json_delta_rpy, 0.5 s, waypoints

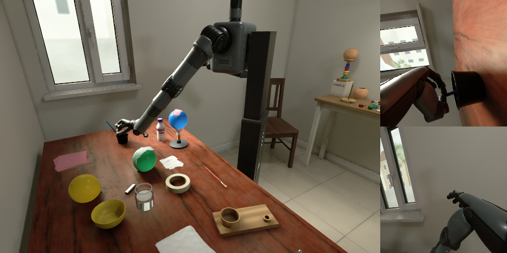R 533 -318 402, 67 48 -56, 72 -61 34, 96, tips 17 -36 107, 32 130 106, 6 131 107, -20 131 104. L 660 369 76, 62 63 -47, -78 58 -25, 0, tips 17 -37 107, 24 -52 109, 6 -45 63, -14 -43 56. Base. Camera -357 1213 648, 45 -80 -40, -87 -49 -1

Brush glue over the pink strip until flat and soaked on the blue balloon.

{"right": {"position": {"x": -0.2, "y": 0.2, "z": 0.1}, "thumb": {"thumb_x": -0.3, "thumb_y": -1.0, "thumb_z": -1.6}, "index": {"index_x": -0.1, "index_y": -0.4, "index_z": 0.2}, "middle": {"middle_x": 0.0, "middle_y": 0.0, "middle_z": -0.1}, "ring": {"ring_x": 0.4, "ring_y": 0.9, "ring_z": -0.1}}, "left": {"position": {"x": 1.4, "y": 1.9, "z": 12.1}, "rotation": {"roll": 0.0, "pitch": 0.1, "yaw": 0.0}, "thumb": {"thumb_x": 1.0, "thumb_y": -3.3, "thumb_z": -1.2}, "index": {"index_x": -0.9, "index_y": 4.5, "index_z": -3.0}, "middle": {"middle_x": 0.0, "middle_y": 0.0, "middle_z": -0.1}, "ring": {"ring_x": 0.1, "ring_y": -0.1, "ring_z": 0.4}}}
